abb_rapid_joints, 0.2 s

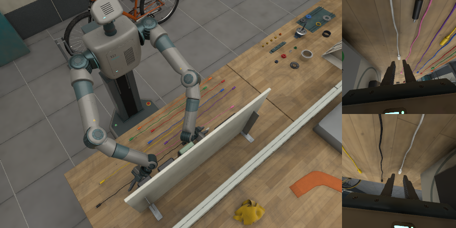R joints 80 25 -118 67 -121 87 -43, 720 -405 877, 9 -70 -71, 99 14 0, 30. L joints 81 3 -125 53 -99 95 -28, 686 218 878, -8 70 -71, -99 -11 0, 26. Torso joints 817. Base. Camera 1100 -351 2341, -39 28 -88, 62 79 -3
T_ROB_R: MoveAbsJ [79.8,24.9,-117.8,66.9,-121.4,87.5,-43.1], vmax, fine, tool0;
T_ROB_R: g_MoveTo 30.1;
T_ROB_L: MoveAbsJ [80.9,2.6,-125.3,53.5,-98.9,95.0,-28.0], vmax, fine, tool0;
T_ROB_L: g_MoveTo 26.1;
Set_torso [817.1];
Set_base [0.0,0.0,0.0];

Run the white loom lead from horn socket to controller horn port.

T_ROB_R: MoveAbsJ [79.6,24.8,-117.8,66.6,-121.6,87.0,-43.2], vmax, fine, tool0;
T_ROB_L: MoveAbsJ [80.7,2.6,-125.3,53.3,-99.0,94.7,-28.0], vmax, fine, tool0;
Set_base [0.0,-0.2,0.0];
